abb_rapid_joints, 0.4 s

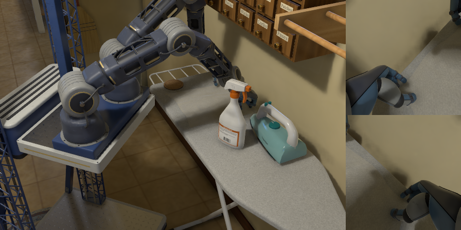R joints -43 62 8 78 127 -4 -124, 646 389 899, -8 9 -99, 74 67 0, 20, tips 12 17 104, 12 62 105, 5 37 62, -8 34 56. L joints 51 48 -14 118 129 33 -139, 492 547 899, 8 -9 -99, -74 -67 0, 19, tips 13 -17 104, 13 -62 106, 5 -36 63, -9 -34 55. Torso joints 629. Camera 889 -1002 1825, -31 76 -57, 93 37 -2
T_ROB_R: MoveAbsJ [-42.9,62.3,8.1,77.6,127.0,-4.0,-123.6], vmax, fine, tool0;
T_ROB_R: g_MoveTo 19.9;
T_ROB_R: Set_thumb [12.5,16.7,104.4];
T_ROB_R: Set_index [12.5,61.7,105.1];
T_ROB_R: Set_middle [5.3,36.8,62.4];
T_ROB_R: Set_ring [-8.5,34.2,56.0];
T_ROB_L: MoveAbsJ [51.2,48.4,-14.4,118.1,128.9,33.4,-138.6], vmax, fine, tool0;
T_ROB_L: g_MoveTo 19.4;
T_ROB_L: Set_thumb [12.9,-17.2,104.4];
T_ROB_L: Set_index [12.9,-61.7,105.8];
T_ROB_L: Set_middle [5.3,-36.5,62.5];
T_ROB_L: Set_ring [-8.5,-33.5,55.5];
Set_torso [629.2];

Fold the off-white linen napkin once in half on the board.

T_ROB_R: MoveAbsJ [-43.3,62.9,7.4,77.4,126.9,-3.4,-123.2], vmax, fine, tool0;
T_ROB_R: g_MoveTo 19.8;
T_ROB_R: Set_thumb [12.9,17.1,104.9];
T_ROB_R: Set_index [12.3,61.9,105.1];
T_ROB_R: Set_middle [5.3,37.2,62.2];
T_ROB_R: Set_ring [-8.4,34.2,56.1];
T_ROB_L: MoveAbsJ [50.9,49.1,-14.6,118.0,129.6,33.8,-139.1], vmax, fine, tool0;
T_ROB_L: g_MoveTo 19.6;
T_ROB_L: Set_thumb [12.9,-17.4,104.4];
T_ROB_L: Set_index [12.8,-61.7,105.8];
T_ROB_L: Set_middle [5.2,-36.8,63.1];
T_ROB_L: Set_ring [-8.5,-33.5,54.8];
